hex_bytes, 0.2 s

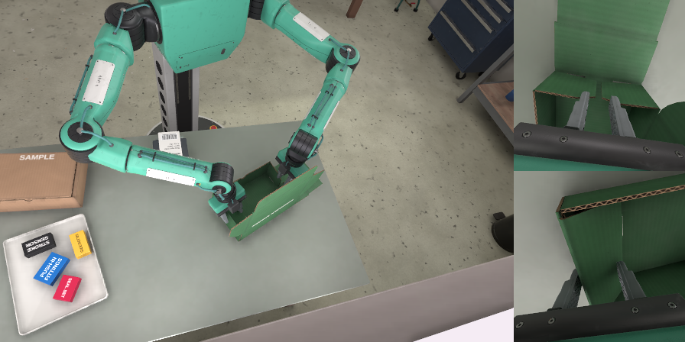R 90 998 422, 27 96 -11, 77 -14 62, 50. L 268 977 563, -5 100 -6, 60 -1 -80, 29. Base. Camera 1058, 15 85 51, 99 -17 0

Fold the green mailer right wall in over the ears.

8407B088A94F6ED7E1AC1800800800800800800B77800800800
